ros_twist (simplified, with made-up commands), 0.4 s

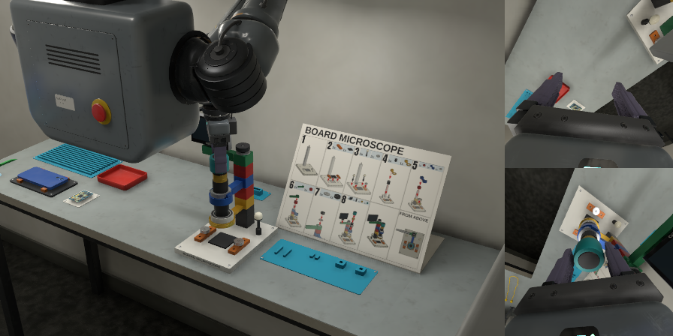R 323 5 246, 0 0 -100, 74 67 0, 58. L 454 276 237, 0 0 -100, -83 -55 0, 94. Base. Camera -789 -844 914, 74 50 -44, 55 -83 -2

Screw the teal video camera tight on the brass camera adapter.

right_twist: {linear: {x: 0.000, y: 0.000, z: 0.001}, angular: {x: 0.01, y: 0.00, z: 1.84}}
right_gripper: {position: 0.036}
left_twist: {linear: {x: 0.000, y: 0.000, z: 0.000}, angular: {x: 0.00, y: 0.00, z: 0.00}}
left_gripper: {position: 0.094}
cmd_vel: {linear: {x: 0.000, y: 0.000}, angular: {z: 0.000}}
